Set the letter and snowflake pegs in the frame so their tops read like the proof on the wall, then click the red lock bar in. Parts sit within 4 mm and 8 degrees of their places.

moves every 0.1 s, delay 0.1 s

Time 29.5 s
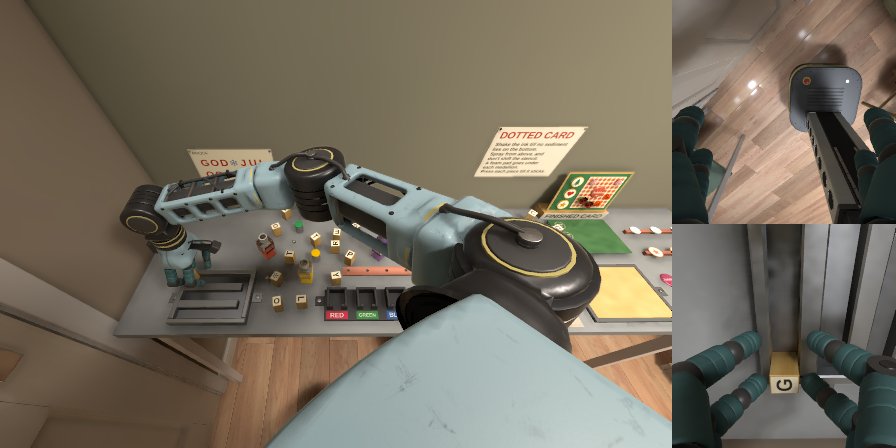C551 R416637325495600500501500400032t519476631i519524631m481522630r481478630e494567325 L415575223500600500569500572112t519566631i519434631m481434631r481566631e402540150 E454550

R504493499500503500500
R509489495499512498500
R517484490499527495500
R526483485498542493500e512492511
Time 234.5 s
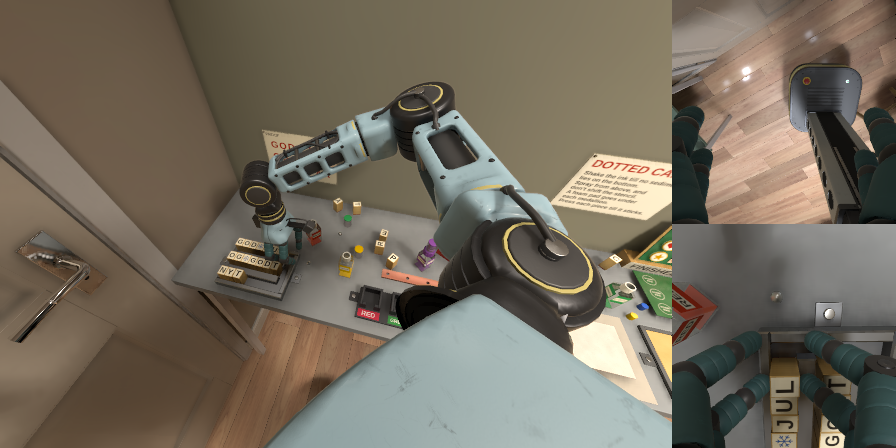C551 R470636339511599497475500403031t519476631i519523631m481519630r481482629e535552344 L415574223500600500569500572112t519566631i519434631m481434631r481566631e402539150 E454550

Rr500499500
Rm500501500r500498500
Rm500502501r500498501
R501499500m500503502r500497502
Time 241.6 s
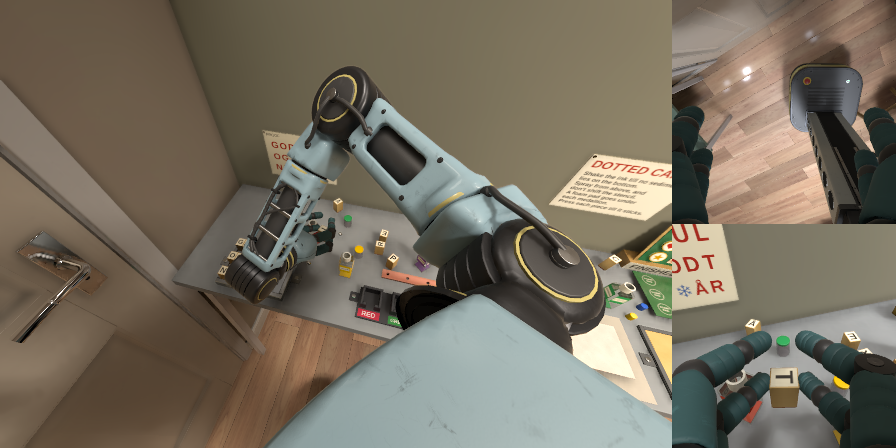C551 R491617342554533578582500443016t519484631i519516631m481518632r481482631e507545336 L415574223500600500569500572112t519566631i519434631m481434631r481566631e403539150 E454550

R457530427499533501500m500491497e439534445 Le500501499
R463537437498528501500e453541450
R474535454498521501500r500510497e468537460
R485525472498513502500m500490497
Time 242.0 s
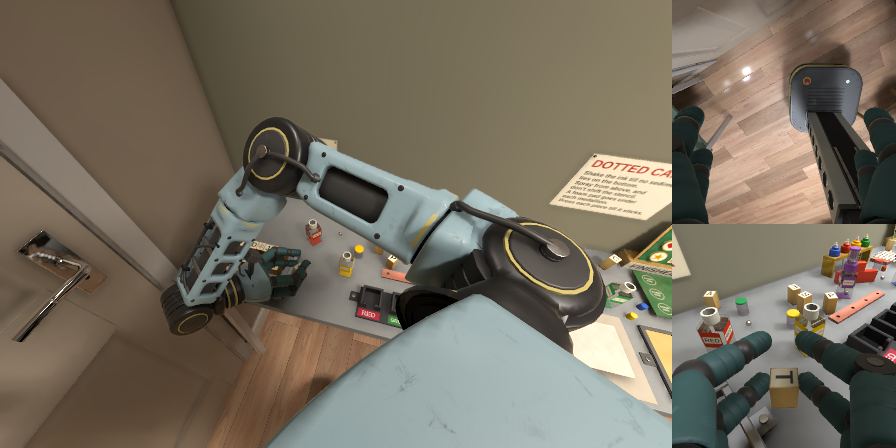C551 R478625320577533555559500419016t519484631i519516631m481518632r481482631e486552319 L415574223500600500569500572112t519566631i519434631m481434631r481566631e403539150 E454550

R494515486
Rm500490496
Rm500489496r500511496
hold
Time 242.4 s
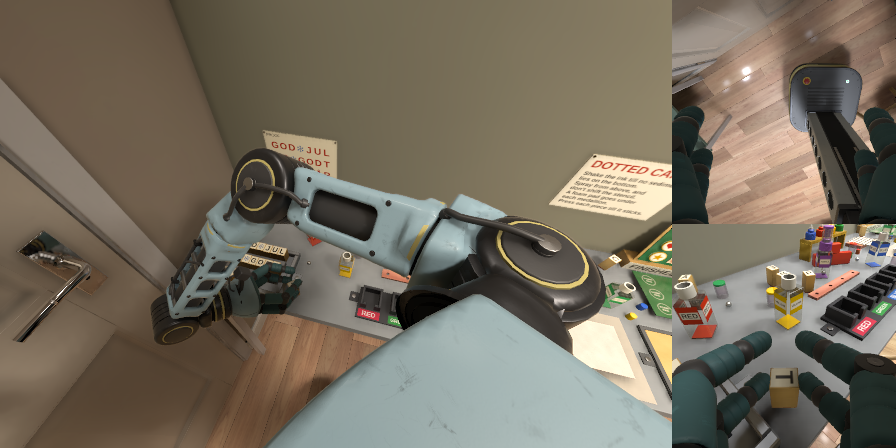C551 R475630315580534548552500414016t519484631i519516631m481518631r481482631e482559312 L415574223500600500569500572112t519566631i519434631m481434631r481566631e403539150 E454550

R501500500500500500500
Rm500489496
Rr500512496
Rm500488496
R501501500
R501503500
R501507500r500513496
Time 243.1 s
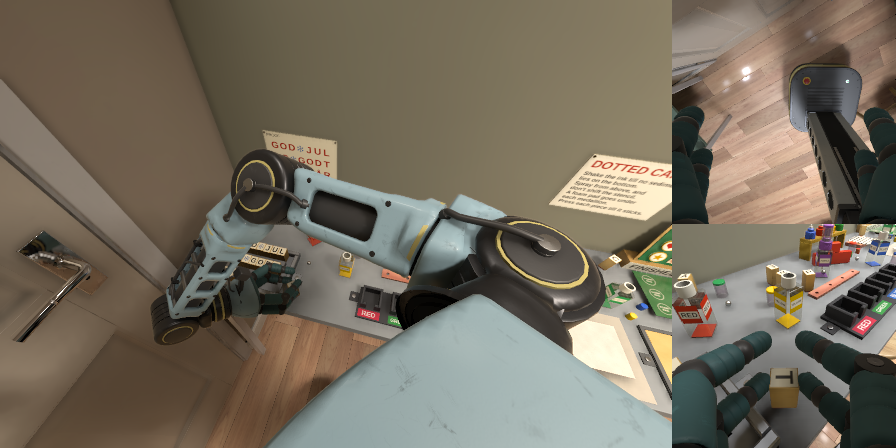C551 R475631315581534548552500414016t519484631i519516631m481517631r481482631e482559312 L415574223500600500569500572112t519566631i519434631m481434631r481566631e403539150 E454550

R501510500m500487496
R501510500
R501508500
R501505500m500487495r500514495
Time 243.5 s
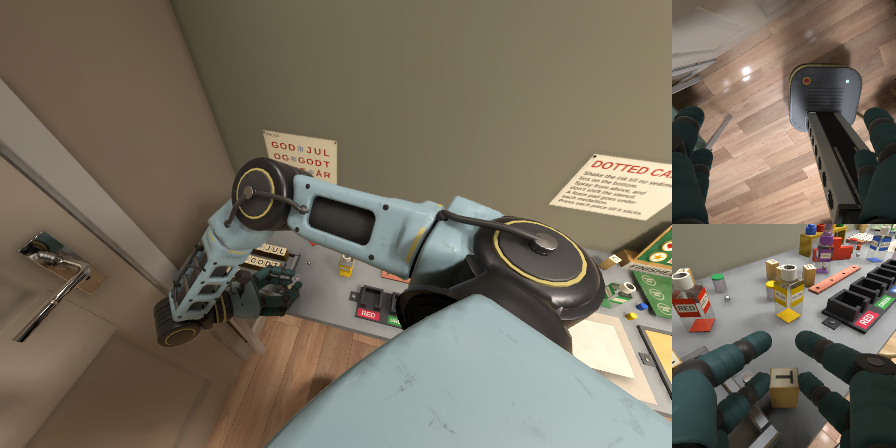C551 R475633315581534548551500414016t519484631i519516631m481518632r481483631e481561311 L415574223500600500569500572112t519566631i519434631m481434631r481566631e403539150 E454550

Rm500486495
hold
hold
R502500500t500495501i500505500m500491496r500509496
R502500500500501500500t500492500i500508500m500495496r500505496
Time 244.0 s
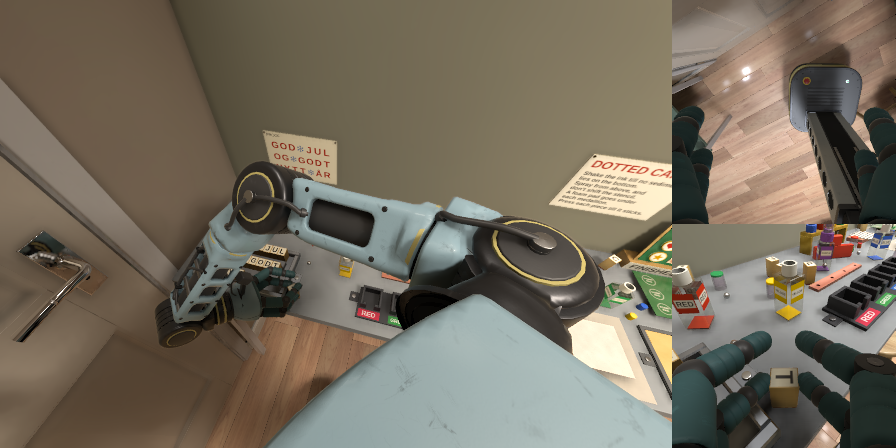C551 R475634315581534548552500414017t519484631i519516631m481517631r481483631e481562311 L415574223500600500569500572112t519566631i519434631m481434631r481566631e403539150 E454550

Rm500496496r500504496
Rm500497497r500503497
Rt500499500m500498498r500502498
Rm500499499r500501499
Rm500499499r500501500
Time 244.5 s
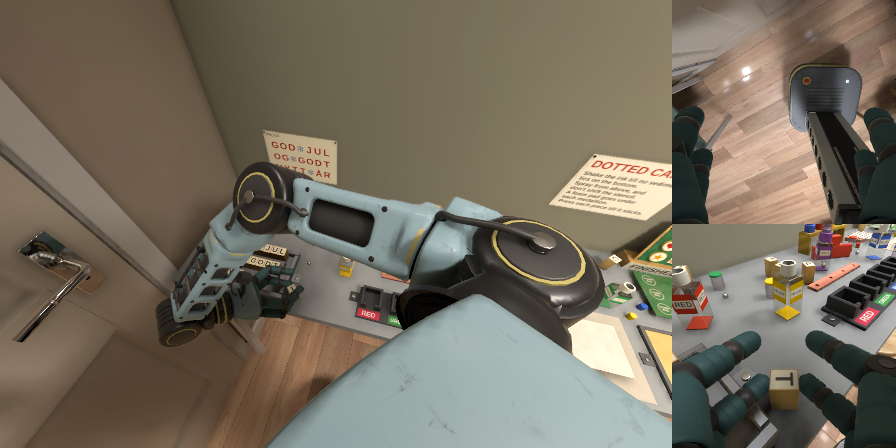C551 R475635315581534548551500414032t519476631i519524631m481518629r481482629e481563311 L415574223500600500569500572112t519566631i519434631m481434631r481566631e403539150 E454550

R501499500m500501500r500499500
hold
Rm500502501r500498501
R501499500m500503501r500497501
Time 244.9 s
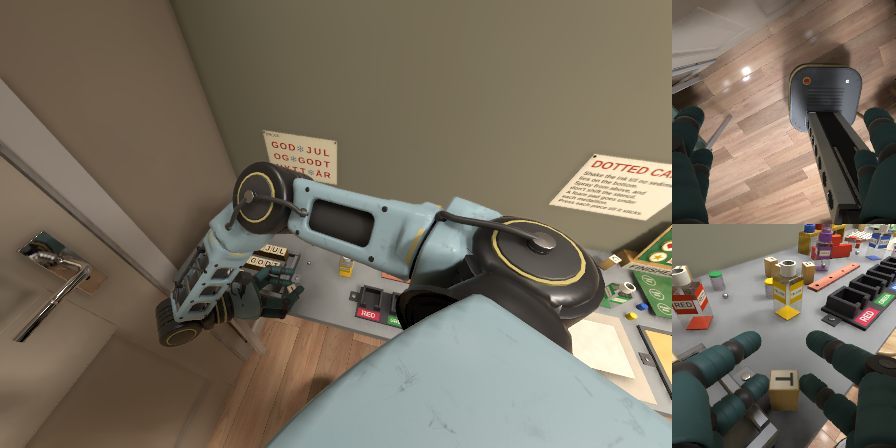C551 R475634315581534548551500414032t519476631i519524631m481519629r481480629e481563311 L415574223500600500569500572112t519566631i519434631m481434631r481566631e403539150 E454550

R501498500m500504502r500496502
hold
R502495501499500502500
R503491501497500506500
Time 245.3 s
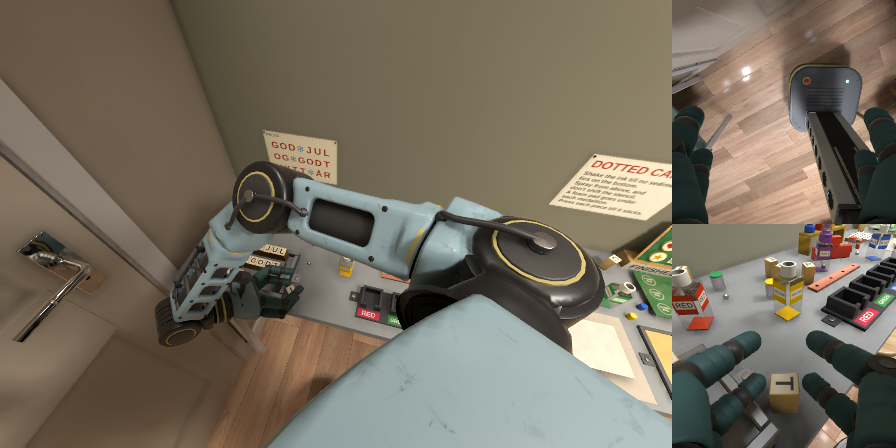C551 R475634315581534548551500414032t519476631i519524631m481523631r481477631e481562311 L415574223500600500569500572112t519566631i519434631m481434631r481566631e403539150 E454550

R506484503490500517500
R509480505482500530500
R512482506476500542500e563437561
R513489506472500548500e583445562
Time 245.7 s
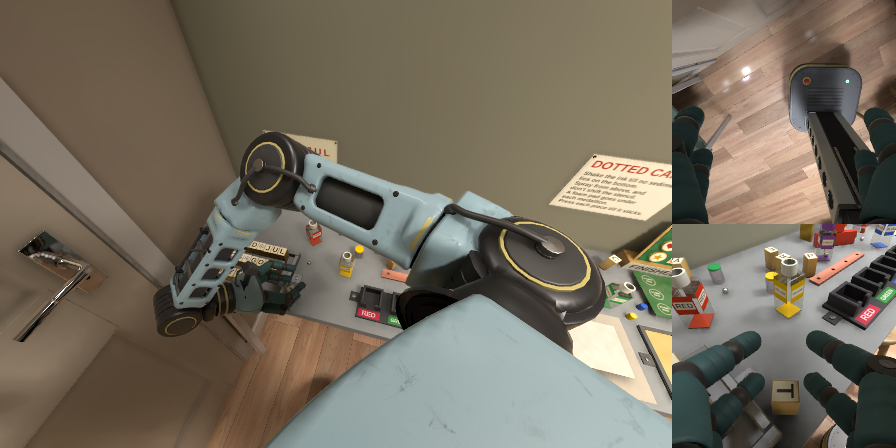C551 R476631316575549544551500414032t519476631i519524631m481524631r481476631e486554319 L415574223500600500569500572112t519566631i519434631m481434631r481566631e403539150 E454550

R510494503476500542500
R506497500482500530500
R503499499490500517500
hold
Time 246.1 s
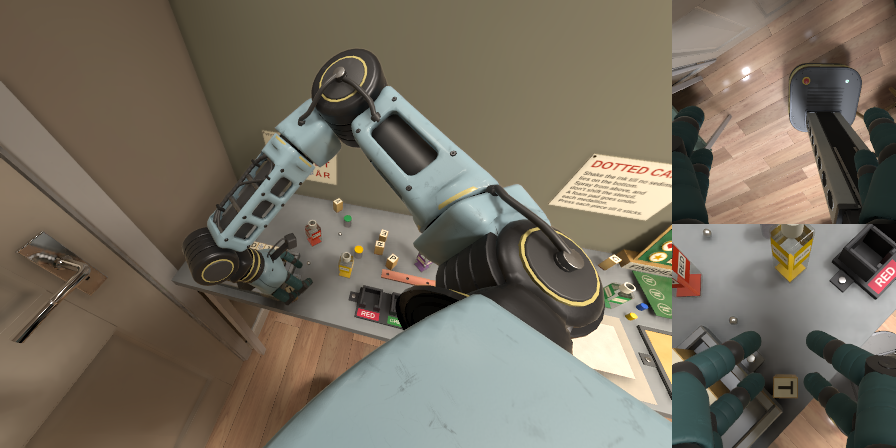C551 R478629317543586527552500414032t519476631i519524631m481524631r481476631e509539336 L415574223500600500569500572112t519566631i519434631m481434631r481566631e402539150 E454550

hold
hold
hold
hold
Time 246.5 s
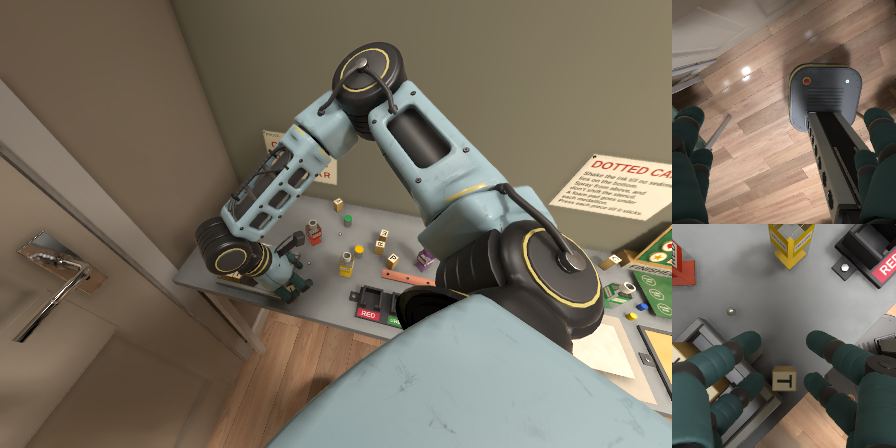C551 R479629317537590523552500414032t519476631i519524631m481524631r481476631e514539338 L415574223500600500569500572112t519566631i519434631m481434631r481566631e403539150 E454550

R500501499500501500500
R499504498500502500500
R498512498
R498518498
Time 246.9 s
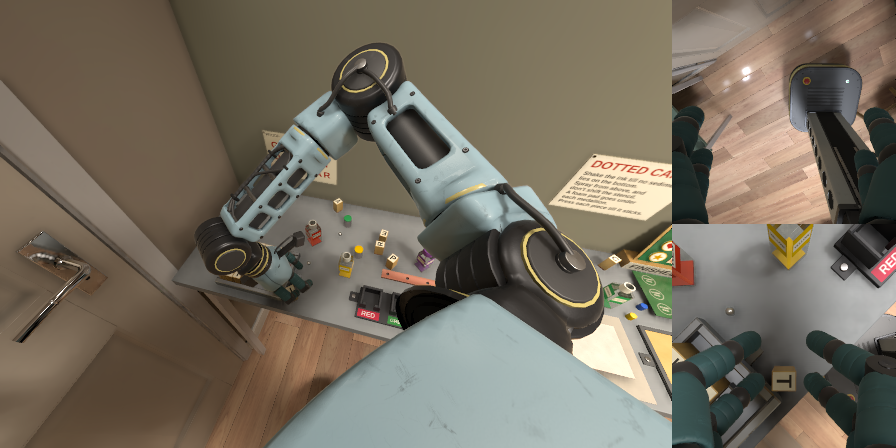C551 R478630317538590522551500414032t519476631i519524631m481524631r481476631e513539337 L415574223500600500569500572112t519566631i519434631m481434631r481566631e403539150 E454550

R499519499500501500500
R500515499
R501509500
hold
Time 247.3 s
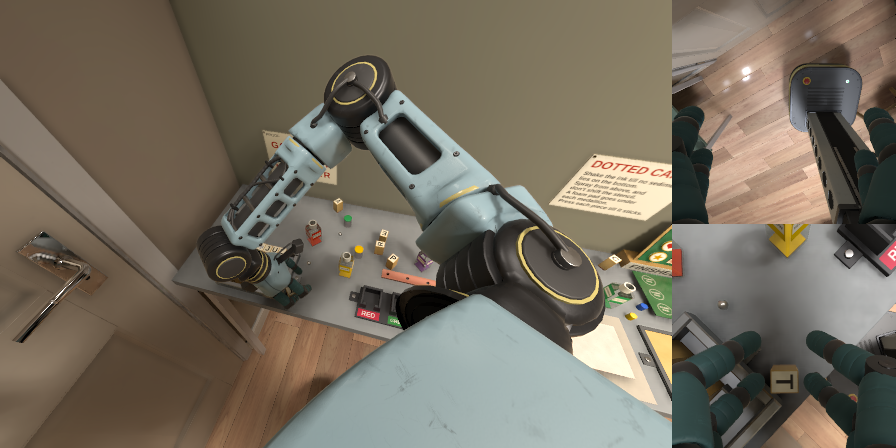C551 R478635316538590522550500413032t519476631i519524631m481524631r481476631e511543337 L415574223500600500569500572112t519566631i519434631m481434631r481566631e403539150 E454550

hold
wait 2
Rt500505500i500495500m500495500r500505500
hold
Rt500505500i500495500m500495500r500506500
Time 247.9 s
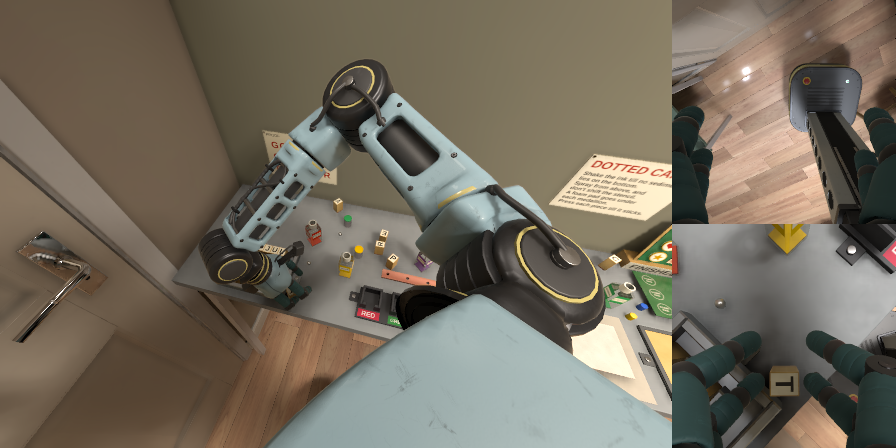C551 R478636316538590522550500413030t519477631i519523631m481523631r481477631e510543337 L415574223500600500569500572112t519566631i519434631m481434631r481566631e403539150 E454550

Rt500501500i500499500m500499500r500502500
Rt500504499i500494498m500494498r500506498
Rt500506498i500490497m500490497r500510497
Rm500490497r500510497
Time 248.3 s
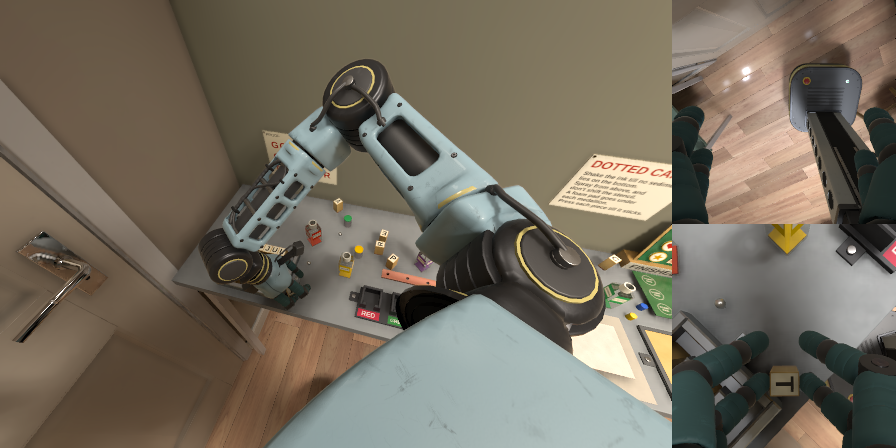C551 R478636316538590522550500413018t519483631i519517630m481519631r481482631e510543337 L415574223500600500569500572112t519566631i519434631m481434631r481566631e403539150 E454550

Rt500504499i500493498m500490497r500510497
R501497500
R501493500
R500480499500507500500t500496502i500507503m500498500r500501500
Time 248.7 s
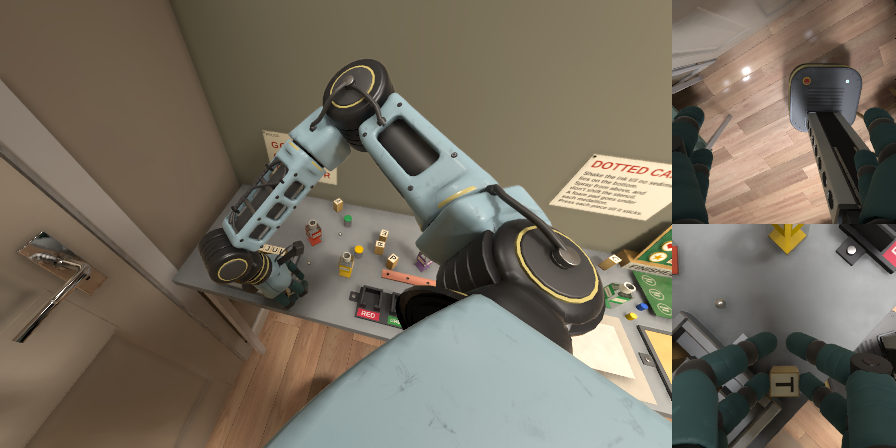C551 R478636317538590522550500413005t519488629i519509628m481518631r481483631e511543337 L415574223500600500569500572112t519566631i519434631m481434631r481566631e403539150 E454550

R498464499500519500500e510482501
R494449499500535500500m500497500r500502500
R490440499500551499500r500503500
R487435499500564499500m500496500e519481502
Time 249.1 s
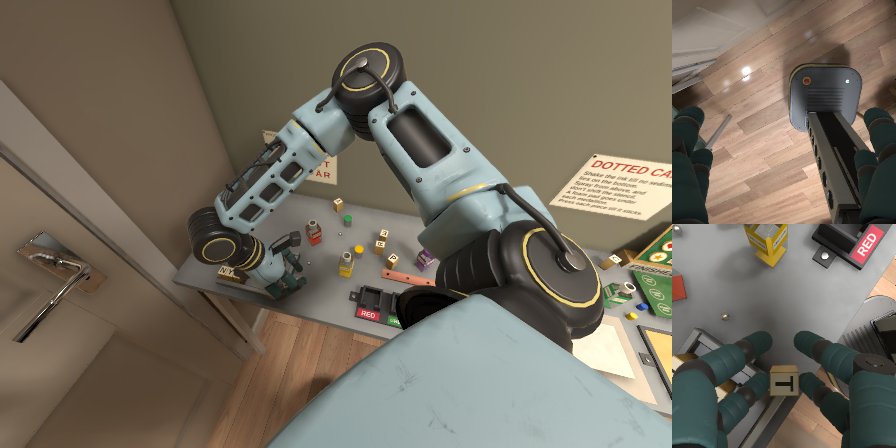C551 R476625316542590513529500404015t519484631i519515631m481519631r481481632e513539338 L415574223500600500569500572112t519566631i519434631m481434631r481566631e403539150 E454550

R484433499499571498500m500496500r500504499e521481502
R482433499499574498500m500495499r500505499e524479501
R481433500498574498500
R480442500498574499500
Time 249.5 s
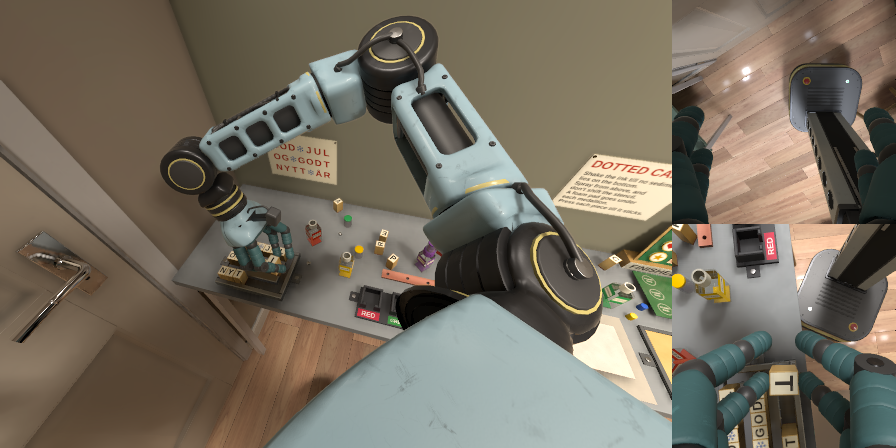C551 R471604315540590480456500410016t519484631i519516631m481518632r481482632e520532338 L415574223500600500569500572112t519566631i519434631m481434631r481566631e403539150 E454550

R479455501498574499500m500494498r500506498e533489502
R479472502498575499500e536500505
R478485504498575499500r500507498e538504505
R478500506498575500500m500494498e539506504
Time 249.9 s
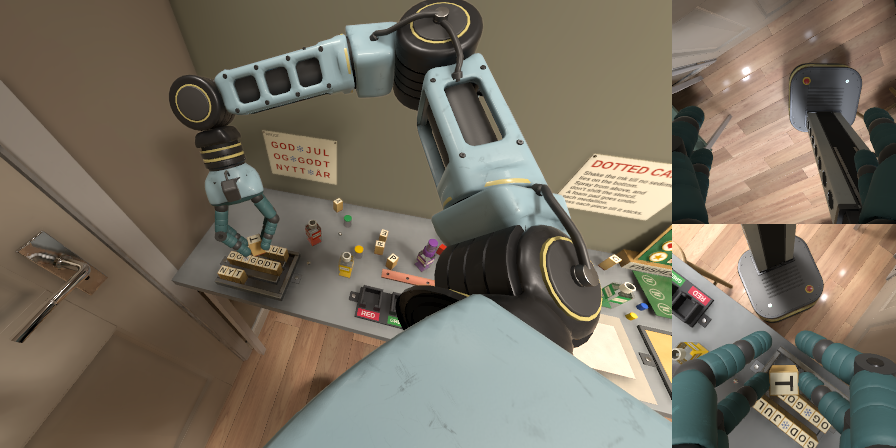C551 R463590315514589456405500470016t519484631i519516631m481518632r481482632e530528339 L415574223500600500569500572112t519566631i519434631m481434631r481566631e403539150 E454550

R478515507498575501500m500493498r500507498e538512504
R479532508498575501500m500493497r500507497
R479547508498575502500r500508497e527519504
R480558509499574502500e516524505
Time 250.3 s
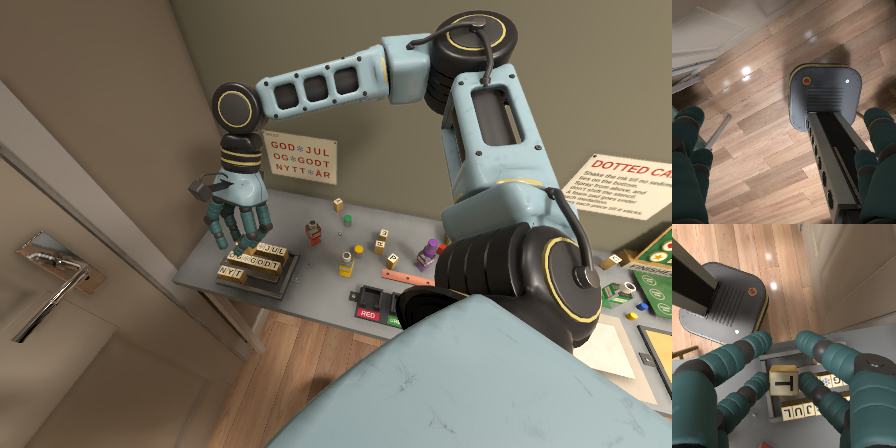C551 R455596317478589459413500549016t519484631i519516631m481518632r481482632e542531340 L415574223500600500569500572112t519566631i519434631m481434631r481566631e402539150 E454550

R481563509500573503500m500492497r500508497e504527506
R483563508500571503500r500508497e491529507
R484561507500568504500
R486553505500560505500m500491497r500509497
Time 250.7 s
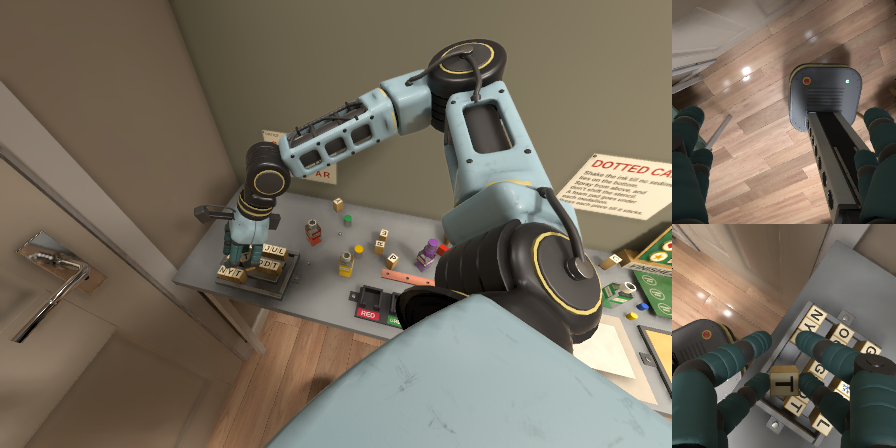C551 R449616322455589488474500597016t519484631i519516631m481518631r481482631e544539342 L415574223500600500569500572112t519566631i519434631m481434631r481566631e402539150 E454550

R489540503500545505500e476532504
R493525501500528504500e484527502
R497513500501514502500m500490497r500510497e492519501
R500505500501506501500
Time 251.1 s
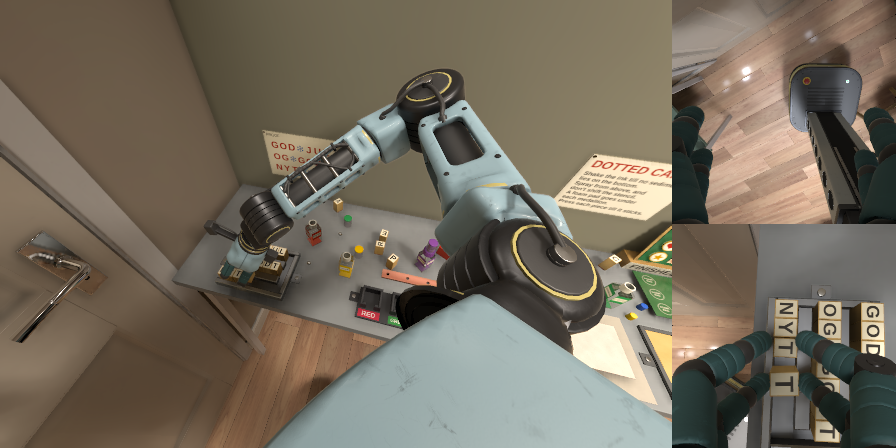C551 R445628323452587511522500598016t519484631i519516631m481518631r481482631e537548344 L415574223500600500569500572112t519566631i519434631m481434631r481566631e403539150 E454550

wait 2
Rm500489497r500511497
hold
R500500500
R500501500r500511496
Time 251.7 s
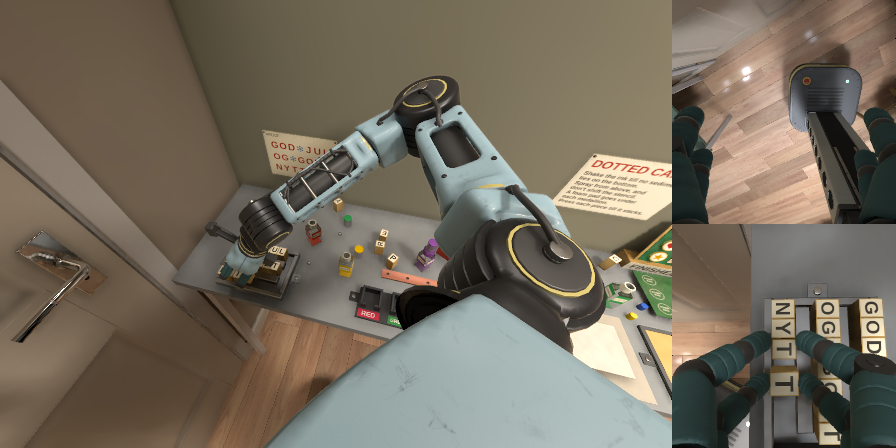C551 R445629323452587513525500597016t519484631i519516631m481518632r481482632e536550344 L415574223500600500569500572112t519566631i519434631m481434631r481566631e403539150 E454550

R500505500m500488496
R500509499r500512496
R500512499
R500514500
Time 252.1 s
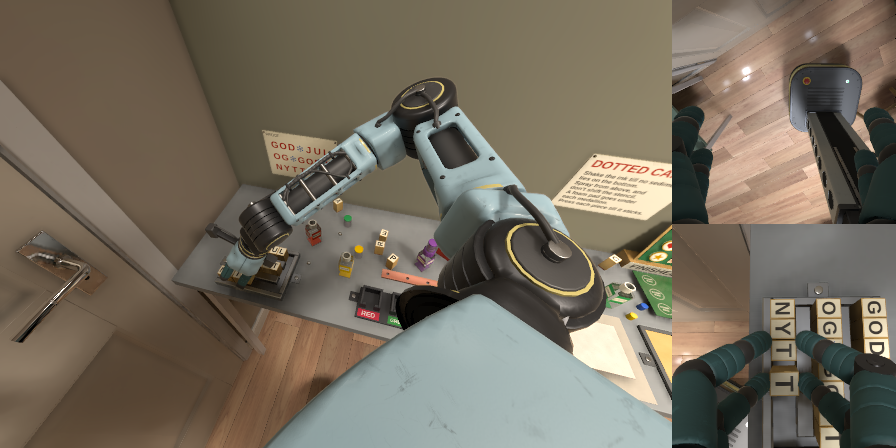C551 R445631323452587513525500597016t519484631i519516631m481518632r481483631e536551344 L415574223500600500569500572112t519566631i519434631m481434631r481566631e402539150 E454550

R498511501
R496508501m500487496
R496504501m500487495r500513495
R496501501
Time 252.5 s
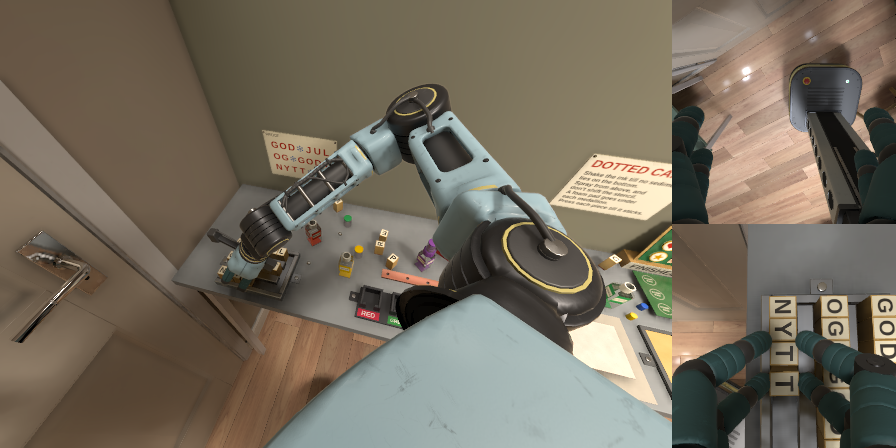C551 R444634324452587513525500597016t519484631i519516631m481518632r481483631e534553344 L415574223500600500569500572112t519566631i519434631m481434631r481566631e402539150 E454550

hold
Rm500486495
hold
Rr500514495
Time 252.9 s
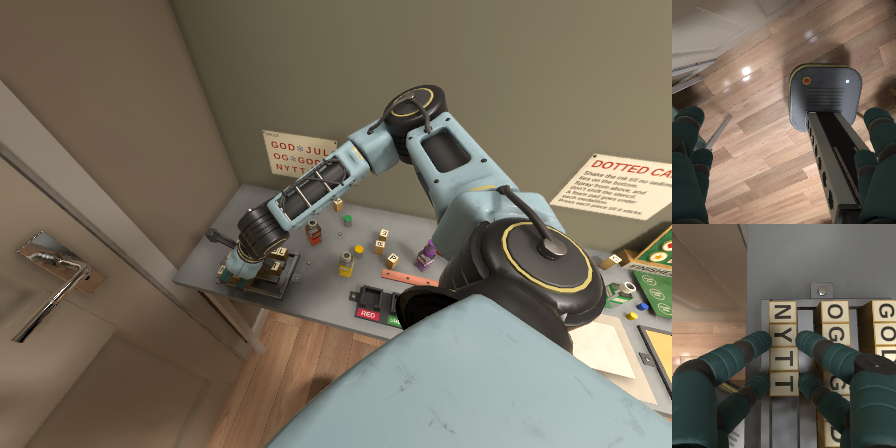C551 R443635324452587513525500597016t519484631i519516631m481517631r481483631e533553344 L415574223500600500569500572112t519566631i519434631m481434631r481566631e402539150 E454550

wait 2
Rt500492500i500508500m500494496r500506496
Rm500495496r500505496
Rt500494500m500496496r500504496
Rm500497497r500503497
Rm500498498r500502498
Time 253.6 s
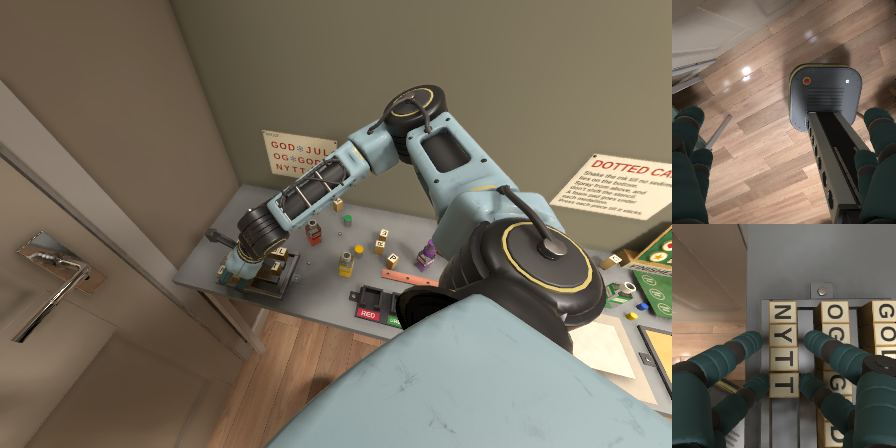C551 R443635324452587513525500597030t519477631i519523631m481518630r481482630e533553343 L415574223500600500569500572112t519566631i519434631m481434631r481566631e403539150 E454550

Rm500499499r500501499
Rm500499500r500500499
Rm500501501r500499501
Rm500502501r500498501
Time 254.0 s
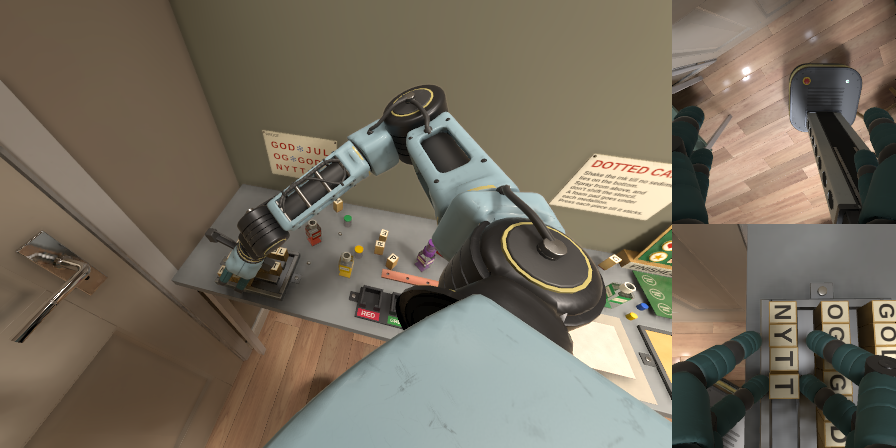C551 R443635324452587513525500597032t519476631i519524631m481519629r481481629e533553343 L415574223500600500569500572112t519566631i519434631m481434631r481566631e403539150 E454550

Rm500502501
Rm500503502r500497502
Rm500504502r500497502
Rm500503501r500497501
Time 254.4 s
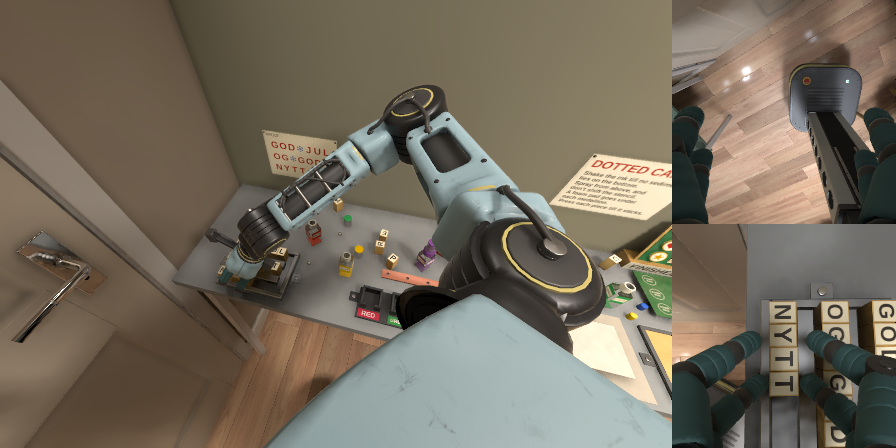C551 R443635324452587513525500597032t519476631i519524631m481521630r481479630e533553344 L415574223500600500569500572112t519566631i519434631m481434631r481566631e403539150 E454550

hold
Rm500503500
R501498499
R501495499m500503501
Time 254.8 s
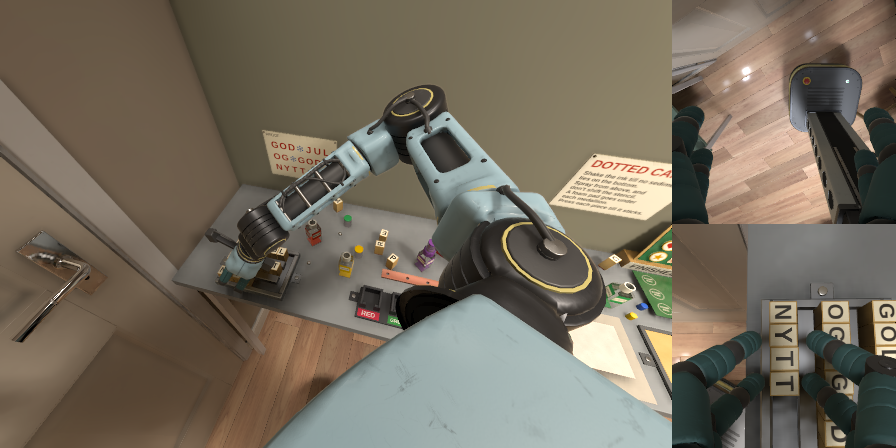C551 R443634324452587513525499597032t519476631i519524631m481522631r481476631e533553344 L415574223500600500569500572112t519566631i519434631m481434631r481566631e402539150 E454550

R501491499m500503501
R501477500m500501500e505487500
R502462500500499500500e509479500
R511448501500493500500m500499500e524473499
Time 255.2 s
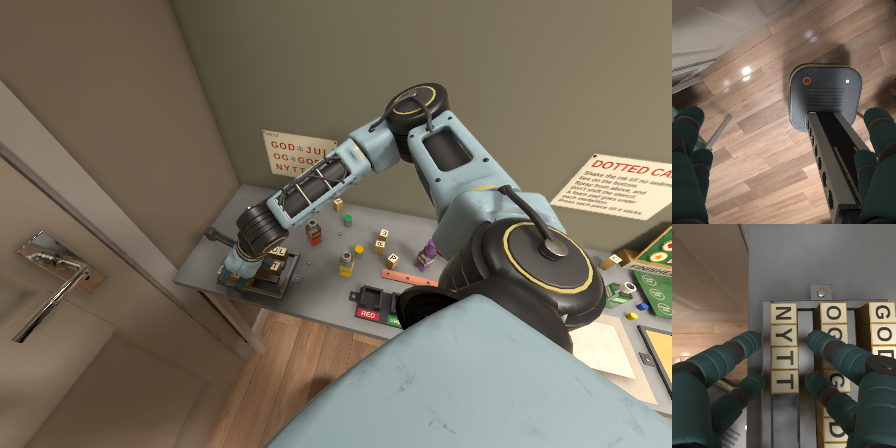C551 R443632324452587513525500597032t519476631i519524631m481525631r481476631e534552343 L415574223500600500569500572112t519566631i519434631m481434631r481566631e403539150 E454550

R523442501500485498500
R544448502500472497500
R562459502500460495500
R575474502500451495500
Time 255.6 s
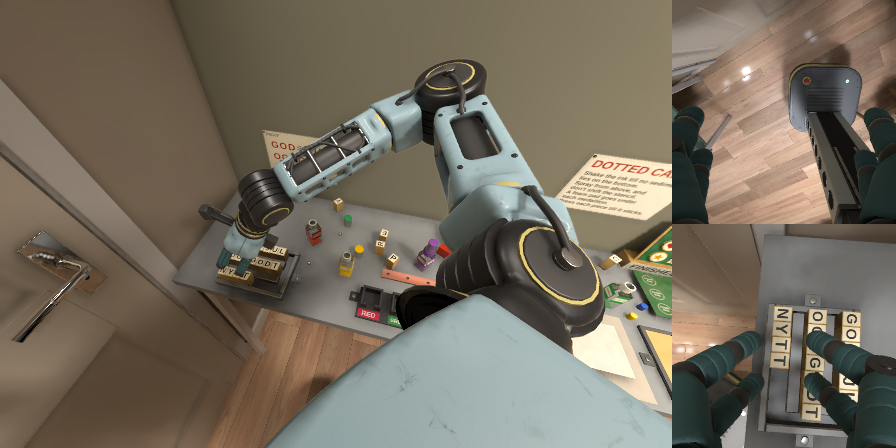C551 R449616325452588507512499599032t519476631i519524631m481524631r481476631e545544343 L415574223500600500569500572112t519566631i519434631m481434631r481566631e403539150 E454550

R581486501500446495500
R584495500500444495500
R586499500501443495500
R588500500502442495500
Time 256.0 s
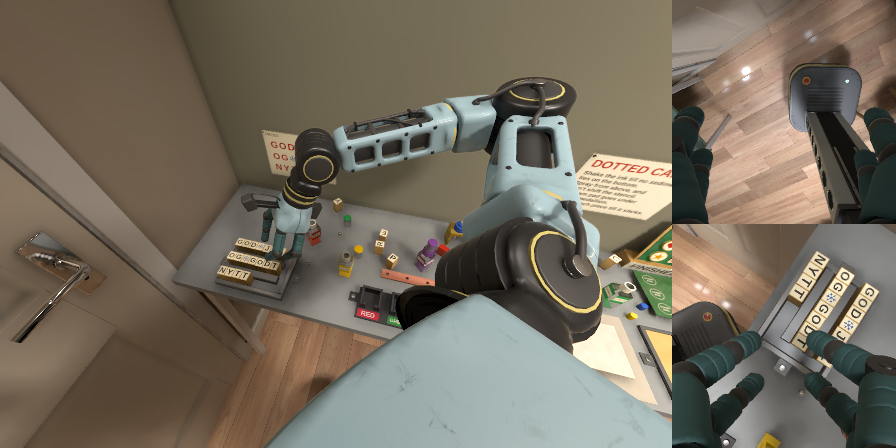C551 R473609325460590484460498591032t519476631i519524631m481524631r481476631e570548336 L414574223500600500569500572112t519566631i519434631m481434631r481566631e402539150 E454550

R589500501503442495500
R590500501504442495500
R591501503505442496500e534522462
R592501504505443496500
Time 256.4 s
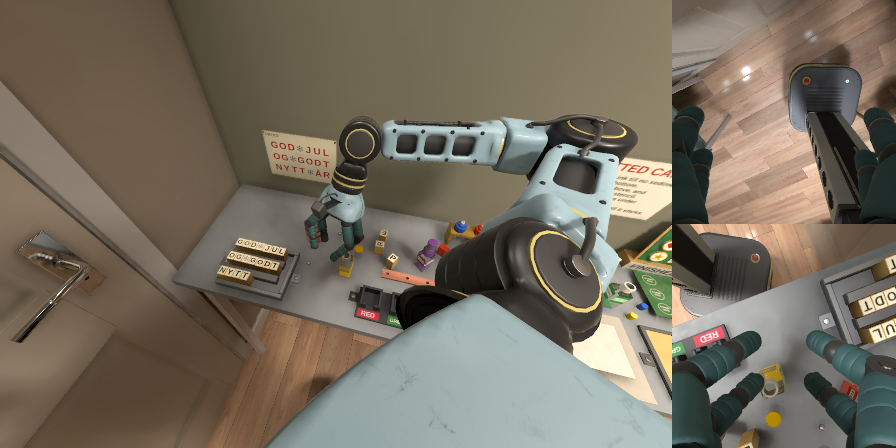C551 R500609326479592468414498551032t519476631i519524631m481524631r481476631e586555324 L414574223500600500569500572112t519566631i519434631m481434631r481566631e402539150 E454550

R592501504505443497500
R593501505505443498500e530506450
R593501506506443498500e530490445
R594501507506443499500e529472439
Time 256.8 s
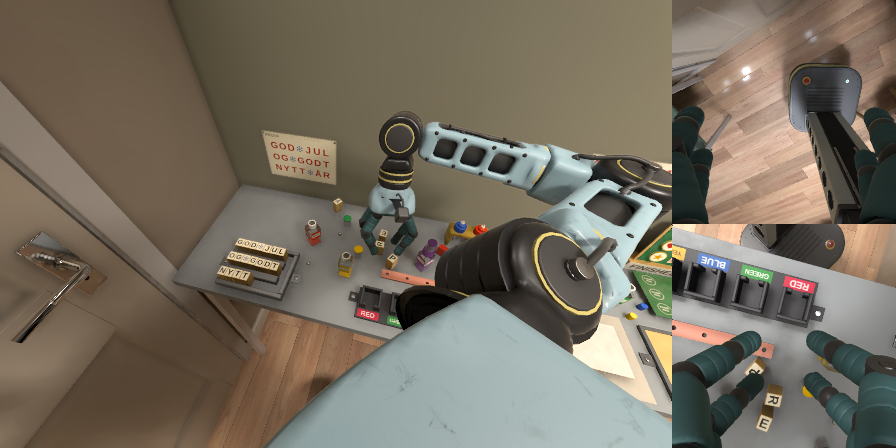C551 R529610328500595468400497492032t519476631i519524631m481524631r481476631e597562310 L414574223500600500569500572112t519566631i519434631m481434631r481566631e402539150 E454550

R594502508506443500500e525457435 Le501499500
R591506509505445500500e518455435
R584512510505448500500 Le499503501
R566515508504459500500
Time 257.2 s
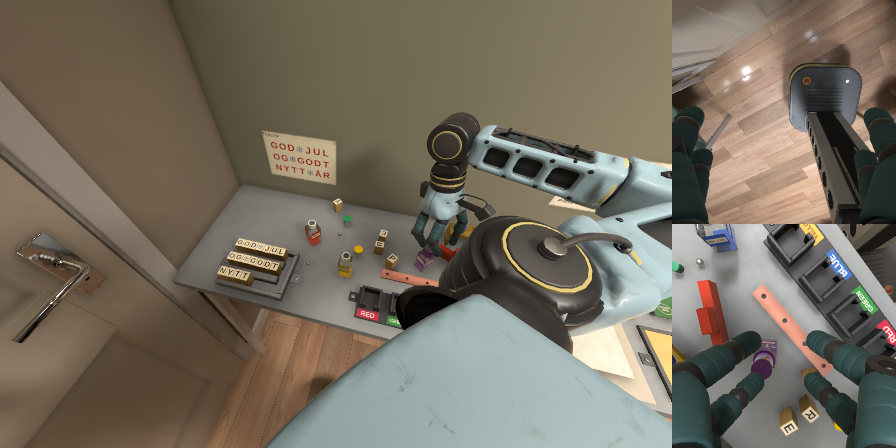C551 R558611331514597479423497436032t519476631i519524631m481524631r481476631e605552290 L414574223500600500569500572112t519566631i519434631m481434631r481566631e402538150 E454550

R545516506503472500500
R525512503502485499500
hold
hold
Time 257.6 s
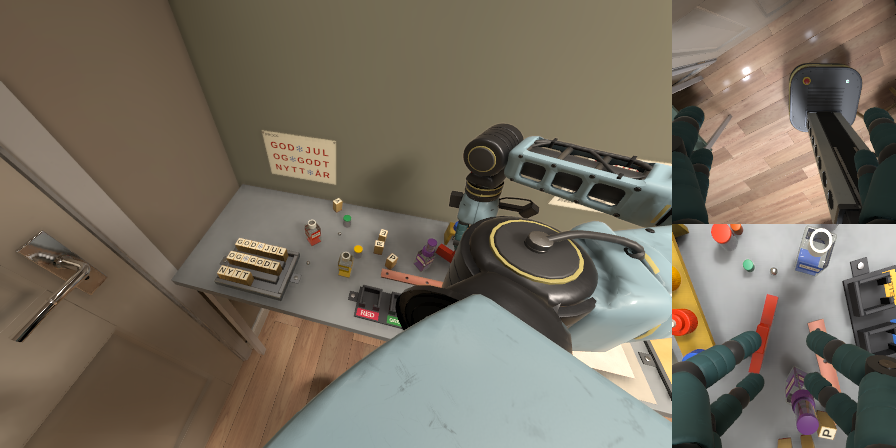C551 R575616334519598489451499413032t519476631i519524631m481524631r481476631e607548278 L414574223500600500569500572112t519566631i519434631m481434631r481566631e402539151 E454550

R502500500
hold
hold
B498501496
B491503484
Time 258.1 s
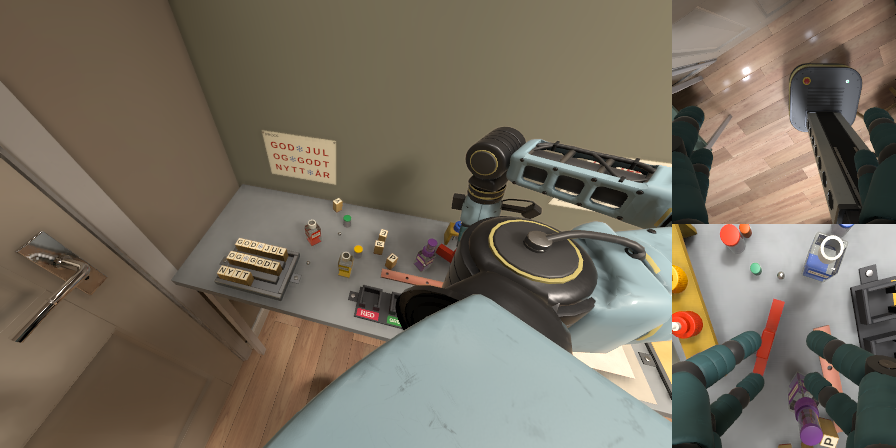C551 R576616334520597490453500412032t519476631i519524631m481524631r481476631e607547277 L414574223500600500569500572112t519566631i519434631m481434631r481566631e402539151 E454550

B480508465
B470512448
B465515438
B464515436
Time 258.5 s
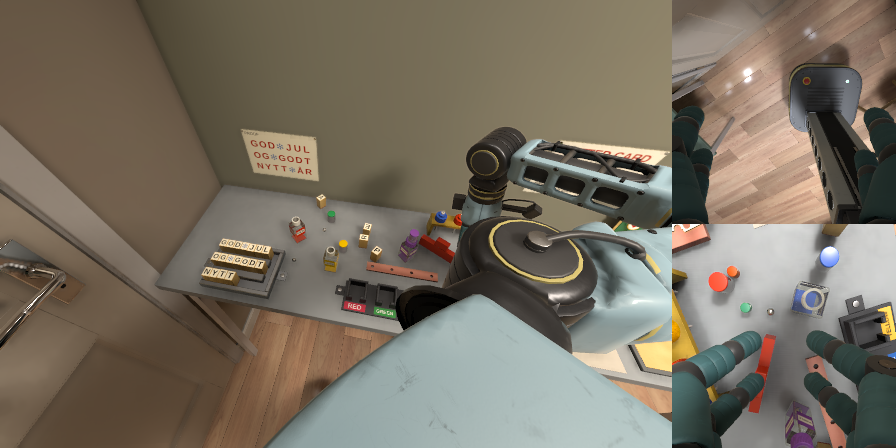C551 R577617333520597489453500412032t519476631i519524631m481524631r481476631e608547275 L415574222500600499569500572112t519566631i519434631m481434631r481566631e403539149 E455550

B467514441
B474511454
B485506472
hold
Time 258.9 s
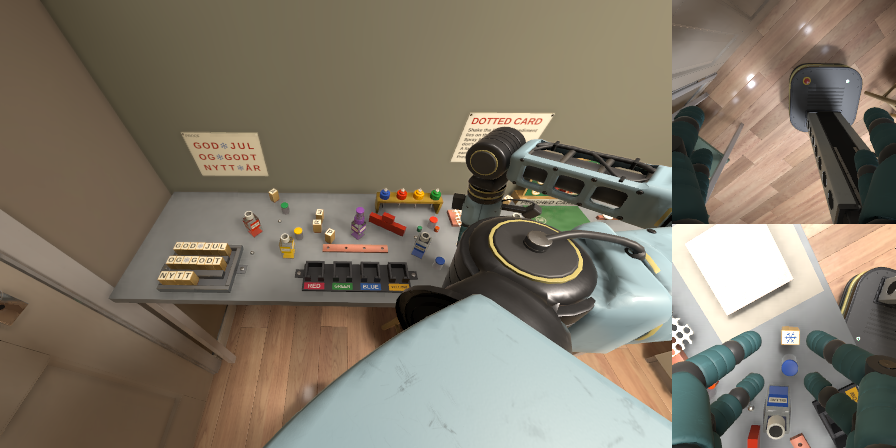C551 R576616334520598490453500412032t519476631i519524631m481524631r481476631e606547278 L414574223500600500569500572112t519566631i519434631m481434631r481566631e401539152 E454550

hold
hold
hold
hold
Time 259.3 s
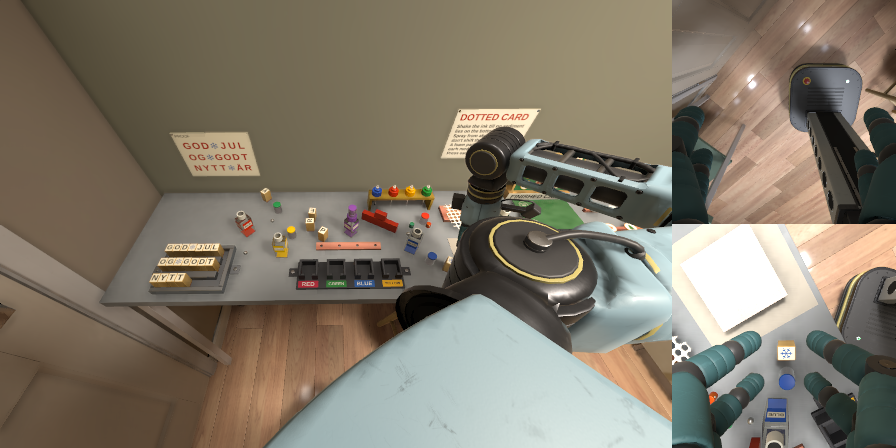C551 R576616334520597490453500412032t519476631i519524631m481524631r481476631e607547277 L414574223500600500569500572112t519566631i519434631m481434631r481566631e402539150 E454550

hold
hold
hold
R499511500499500498500
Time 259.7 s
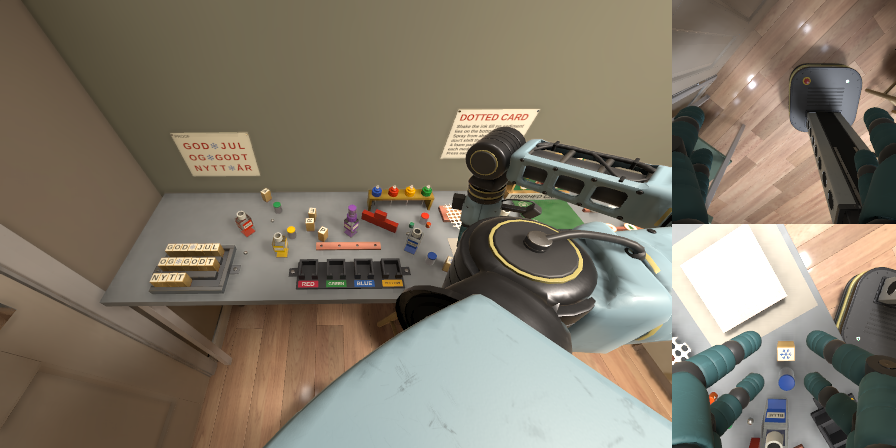C551 R576616334520597490453500412032t519476631i519524631m481524631r481476631e607547278 L414574223500600500569500572112t519566631i519434631m481434631r481566631e402539151 E454550

R499522500497500495500
R498532499494500489500
R497534500492500484500
R497528500492500485500e491505548
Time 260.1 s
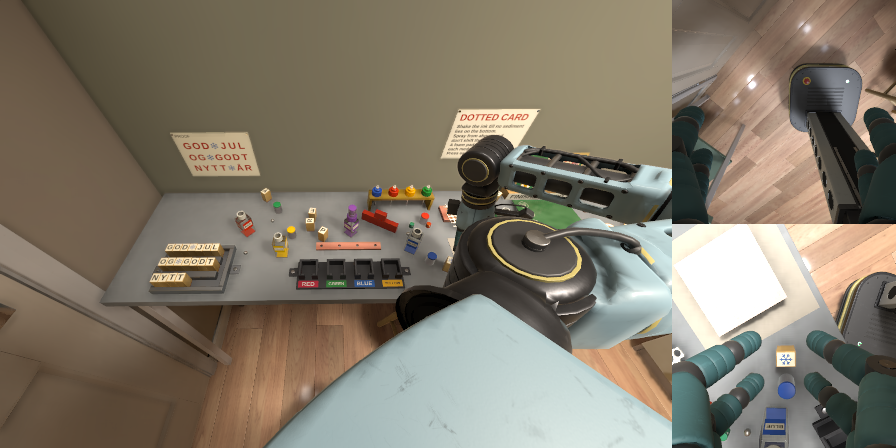C551 R576622334524596487453500412032t519476631i519524631m481524631r481476631e606547283 L414574223500600500569500572112t519566631i519434631m481434631r481566631e402539151 E454550

R497519500494500488500
hold
hold
hold
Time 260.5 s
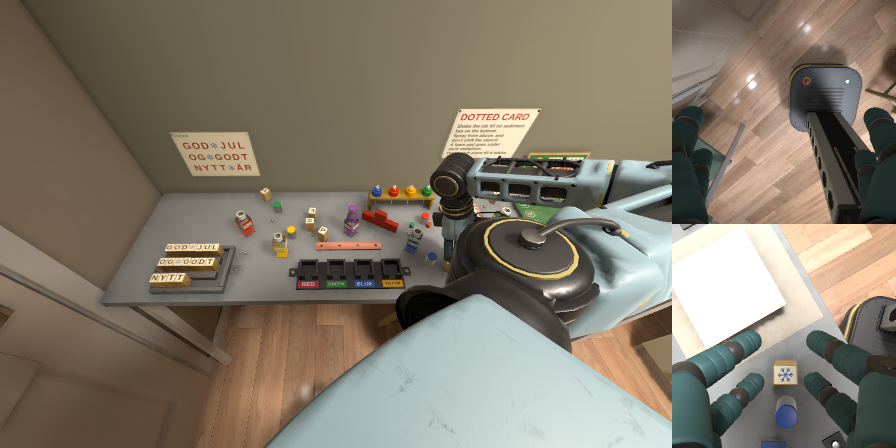C551 R576629333538590480453500412032t519476631i519524631m481524631r481476631e604548295 L414574223500600500569500572112t519566631i519434631m481434631r481566631e402539150 E454550

R500500499
hold
hold
hold
hold
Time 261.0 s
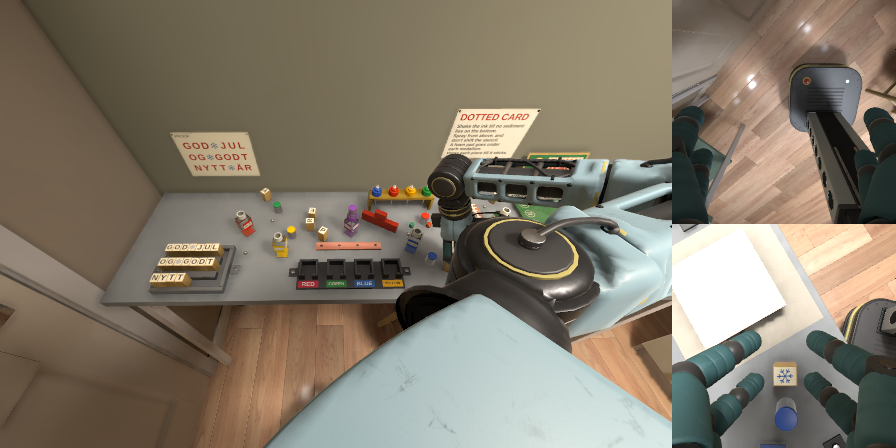C551 R575629334538590480453500412032t519476631i519524631m481524631r481476631e604548296 L414574223500600500569500572112t519566631i519434631m481434631r481566631e402539150 E454550

R499500499
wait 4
R501502499
R501505499
R501512498
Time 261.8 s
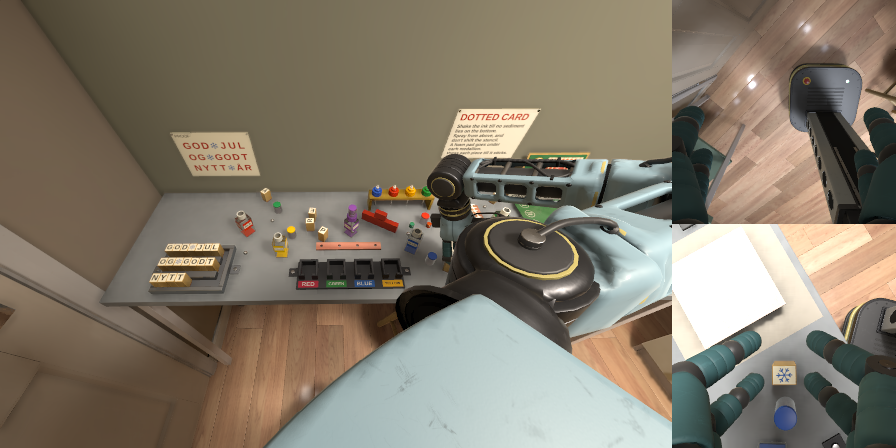C551 R575629334538590480453500412032t519476631i519524631m481524631r481476631e604548296 L414574223500600500569500572112t519566631i519434631m481434631r481566631e402539151 E454550

R500518499
R500518499
R500514499
R500508499500500500500
